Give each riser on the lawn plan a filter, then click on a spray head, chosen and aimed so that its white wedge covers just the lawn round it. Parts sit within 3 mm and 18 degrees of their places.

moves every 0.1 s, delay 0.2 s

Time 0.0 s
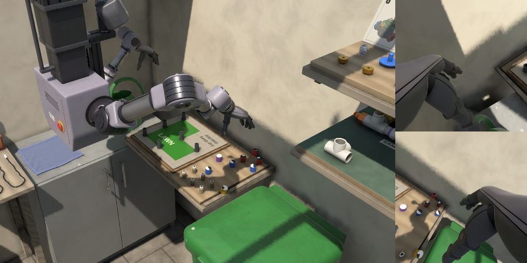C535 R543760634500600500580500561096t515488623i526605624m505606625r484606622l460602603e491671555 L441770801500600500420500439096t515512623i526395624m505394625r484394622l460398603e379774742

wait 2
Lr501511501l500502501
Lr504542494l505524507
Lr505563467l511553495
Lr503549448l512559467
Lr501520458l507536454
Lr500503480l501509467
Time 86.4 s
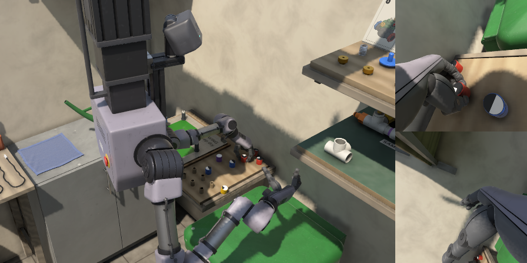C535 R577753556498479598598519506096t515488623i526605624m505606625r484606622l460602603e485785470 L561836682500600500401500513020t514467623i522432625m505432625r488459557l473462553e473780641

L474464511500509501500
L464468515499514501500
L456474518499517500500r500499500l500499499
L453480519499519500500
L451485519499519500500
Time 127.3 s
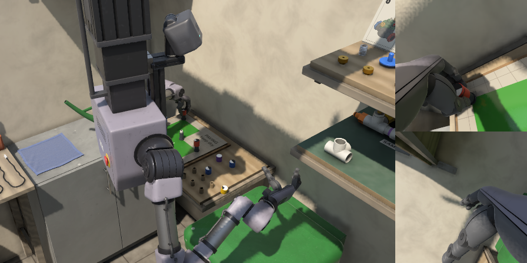C535 R577753556498479598598519506096t515488623i526605624m505606625r484606622l460602603e485785470 L489825770501600502434502424020t515472624i522438625m505436624r488457556l472460551e438760679

L499498499
hold
L500499500
hold
hold
Lt505460482i498522491m500519491
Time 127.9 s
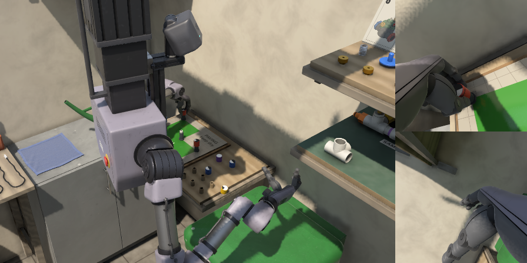C535 R577753556498479598598519506096t515488623i526605624m505606625r484606622l460602603e485785470 L488825770500600500435500424020t514471624i522437625m505436624r488457556l472460551e439759680

Lt501485496i499508498m500507498
Lt500501500i500499500m500500501
Lm500499500
Lt500500499
Li500499499m500499499
Lt500501500i500497500m500497500
Lt500505500i501494500m500493500r500501503l500501502
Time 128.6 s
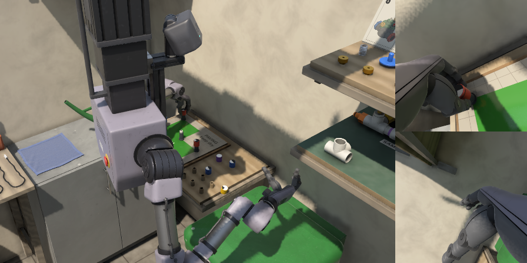C535 R577753556498479598598519506096t515488623i526605624m505606625r484606622l460602603e485785470 L488825770500600500435500424025t515475624i522435625m505434625r488457556l472460551e439759680

L500498500t500504500m500493500r500503506l500501504
L500489500t500505500i501494500m500493500r500503507l500501504
L500479499r500502506l500501505
L503469492500503500500m500499501l500501504
L508465483500507500500t501500501r500500502l500501503
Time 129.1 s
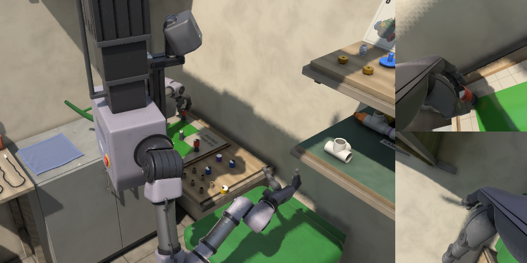C535 R577753556498479598598519506096t515488623i526605624m505606625r484606622l460602603e485785470 L489820770500600500434500424040t514480624i523427626m505425625r489460564l473462556e436758680

L514471469500516500500t501500500m500502500l500500502
L520480459499523500500r500500501l500500501
L522487453499527500500
L523491451499528500500
L523494450499529500500
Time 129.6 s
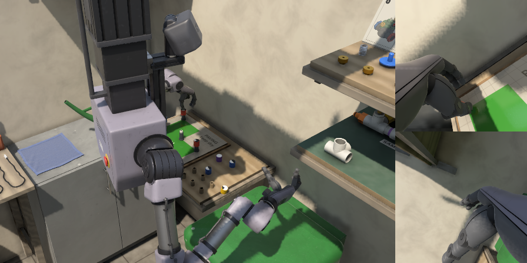C535 R577753556498479598598519506096t515488623i526605624m505606625r484606622l460602603e485785470 L495807756499600501418500443040t515481624i523426626m505426625r489460566l473462559e422755682

L524496450499529499500
L524497451499528499500
L524498451499528500500
L524499450499528500500
L524499450499528500500
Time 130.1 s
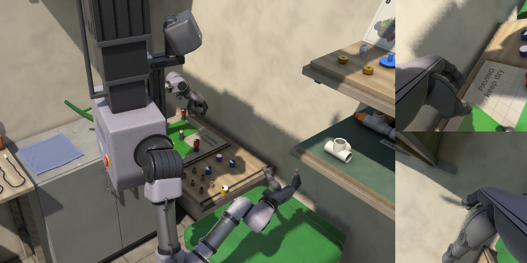C535 R577753556498479598598519506096t515488623i526605624m505606625r484606622l460602603e485785470 L507805730500600501400500490040t515481624i523426626m505426625r489460566l473462559e417753681

L524500452499528500500
L524502452499528500500
L523503454499525500500
L520504458499520500500
L517504466499513500500
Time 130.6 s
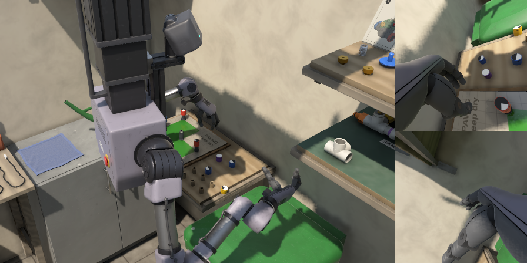C535 R577753556498479598598519506096t515488623i526605624m505606625r484606622l460602603e485785470 L519805704500600501408499540040t515481624i523426626m505426625r489460566l473462559e427764676

L512504476500506500500
L506503487
L502501495
hold
hold
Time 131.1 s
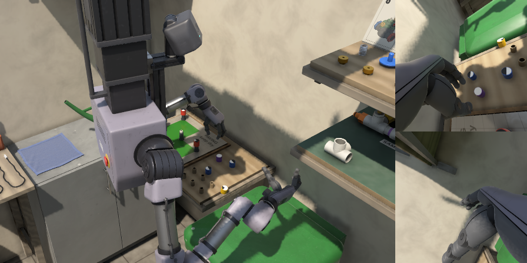C535 R577753556498479598598519506096t515488623i526605624m505606625r484606622l460602603e485785470 L525807691500600501416500554040t515481624i523426626m505426625r489460566l473462559e437773667

B499500499
B493494495
B482484488
B469474481
B462469476
B461469476
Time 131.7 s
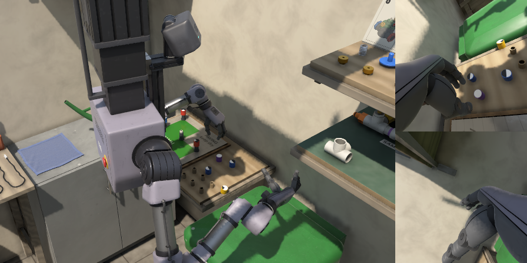C535 R576753551500478598598519505096t515488623i526605624m505606625r484606622l460602603e482785465 L526806687500600501417500555040t515481624i523426626m505426625r489460566l473462559e437773664

B466472479
B478481486
B491492493
hold
hold
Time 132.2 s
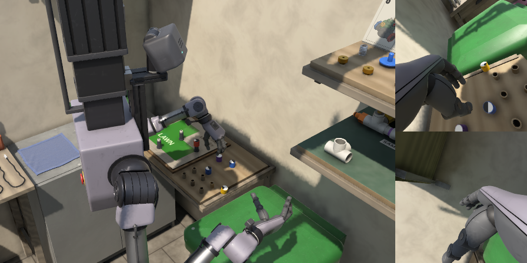C535 R563753520507479598598519497096t515488623i526605624m505606625r484606622l460602603e464785443 L524807659500600500421500562040t515481624i523426626m505426625r489460566l473462559e434773644

hold
hold
hold
L501500499
L504503490501501501500
